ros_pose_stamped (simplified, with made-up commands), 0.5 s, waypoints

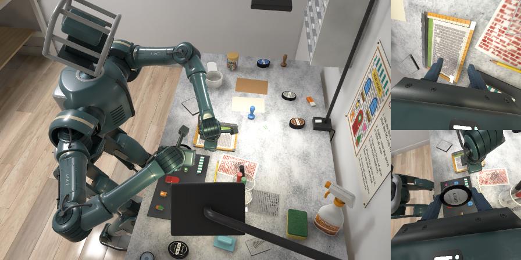R 396 -179 211, -1 71 -70, 100 1 -1, 69. L 473 27 48, 0 46 -89, 1 -89 -46, 59. Base. Camera 590 -864 1086, -14 67 -73, 98 19 -2
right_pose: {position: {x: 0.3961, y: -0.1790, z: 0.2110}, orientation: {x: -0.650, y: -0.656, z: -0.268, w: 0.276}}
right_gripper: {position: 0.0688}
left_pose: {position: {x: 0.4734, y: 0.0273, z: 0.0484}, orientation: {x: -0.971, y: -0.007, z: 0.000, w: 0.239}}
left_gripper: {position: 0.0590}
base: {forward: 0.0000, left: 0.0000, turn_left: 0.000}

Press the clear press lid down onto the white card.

right_pose: {position: {x: 0.3960, y: -0.1788, z: 0.2112}, orientation: {x: -0.650, y: -0.656, z: -0.267, w: 0.274}}
right_gripper: {position: 0.0621}
left_pose: {position: {x: 0.4418, y: 0.0655, z: 0.0492}, orientation: {x: -0.996, y: -0.007, z: 0.000, w: 0.090}}
left_gripper: {position: 0.0850}
base: {forward: 0.0000, left: 0.0001, turn_left: 0.000}
